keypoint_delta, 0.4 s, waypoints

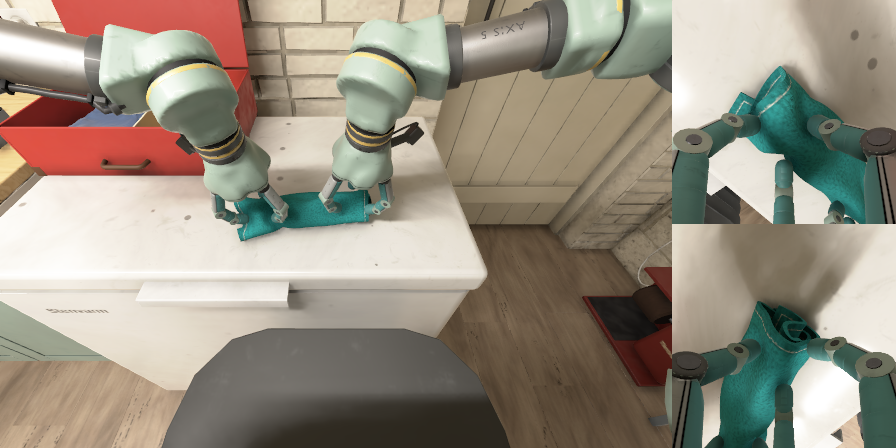R 31 347 369, -7 97 24, -1 24 -97, 48, tips 0 -32 147, 28 16 147, -27 16 147. L -129 350 348, 7 97 25, -1 -25 97, 47, tips 0 32 147, 27 -16 147, -27 -16 147. Base. Head 0 48. Camera 400, 0 75 67, 100 0 0

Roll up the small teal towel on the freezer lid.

R502490503500501499498500489t500499500i501501500m499501500 L499485503502504498496501485t500503500i503498500m497498500
